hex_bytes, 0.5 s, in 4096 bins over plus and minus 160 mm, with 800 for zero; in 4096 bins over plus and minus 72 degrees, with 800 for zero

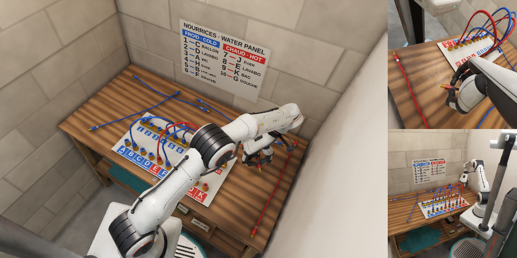R 288 1013 550, 24 96 -13, -97 25 2, 1, tips 24 50 155, 28 81 158, 9 64 89, -14 61 79, -31 59 72. Base. Camera 1124, 0 80 59, 100 0 0

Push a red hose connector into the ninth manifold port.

707A5A49571F573972FF8800800800800800800800800800800800800800800800800800800
